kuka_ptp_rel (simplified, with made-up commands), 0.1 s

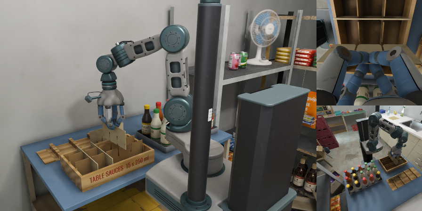R joints 11 -48 -2 120 -6 65 86, 437 148 179, -8 0 -100, 72 -70 -6, 1, tips 0 -10 155, 10 0 155, 0 10 156, -11 0 156. Torso joints 589. Base. Camera -469 641 613, 73 -60 -32, -63 -78 1

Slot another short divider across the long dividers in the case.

PTP_REL {A1 -0.67, A2 -0.44, A3 0.82, A4 -0.08, A5 1.93, A6 -0.07, A7 -0.62}
GRIP(0.0)
